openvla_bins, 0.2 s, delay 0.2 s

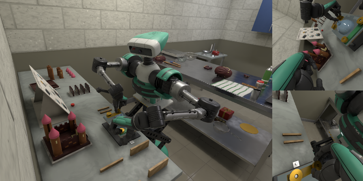R -120 123 1000, -10 89 45, 19 -43 88, 21, tips 16 31 123, 23 64 124, 6 70 125, -10 41 63, -21 39 58. L -79 198 646, -46 84 28, 61 53 -59, 16, tips 17 -26 107, 17 -69 108, 6 -44 74, -10 -40 66, -21 -39 60. Base. Camera 658, 7 -89 -45

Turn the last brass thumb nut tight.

127 129 129 121 199 164 15 128 128 128 128 128 128 128 127 127 128 128 127 128 128 128 128 128 128 128 128 128 41 128 128 128 128 128 128 128 128 128 128 128 128 128 128 128 128 128 128
